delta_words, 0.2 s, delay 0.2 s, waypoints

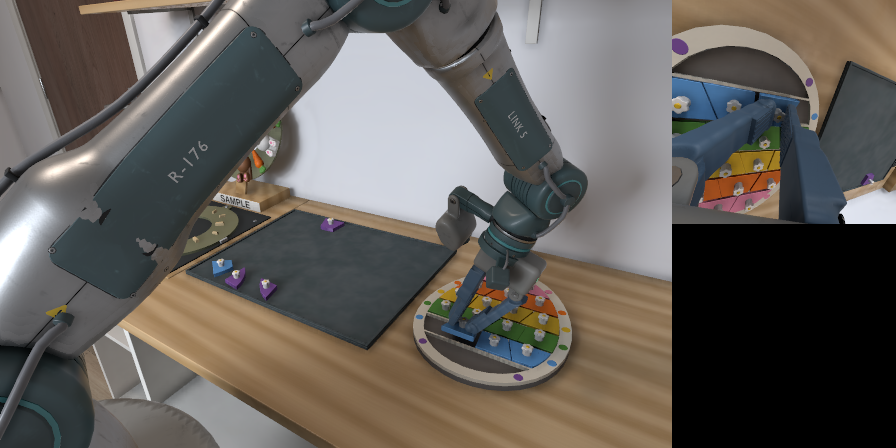R 163 452 576, -35 93 11, -73 -35 58, 12. Base. Camera 496, -3 43 90, 100 7 0

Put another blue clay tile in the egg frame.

R right 2 down 9 away 1 tipaway 0 close 4 B500499500
